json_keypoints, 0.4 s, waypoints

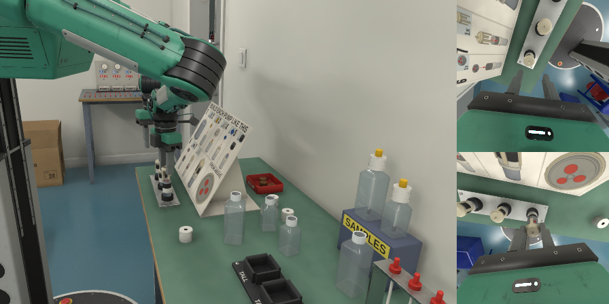R 338 82 894, -1 -1 -100, 60 -80 1, 30. L 274 252 922, 0 -1 -100, -86 -51 1, 42. Base. Camera 480 -916 1280, 4 95 -31, 100 -4 3
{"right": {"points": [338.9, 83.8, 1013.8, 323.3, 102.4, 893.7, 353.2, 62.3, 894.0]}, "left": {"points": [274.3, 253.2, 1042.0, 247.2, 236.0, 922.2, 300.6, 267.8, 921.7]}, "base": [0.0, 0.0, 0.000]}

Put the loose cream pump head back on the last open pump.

{"right": {"points": [338.6, 84.5, 1001.5, 332.4, 90.0, 881.3, 344.3, 73.9, 881.7]}, "left": {"points": [274.2, 253.1, 1042.0, 247.2, 236.1, 922.2, 300.5, 267.9, 921.8]}, "base": [0.0, -0.1, 0.000]}
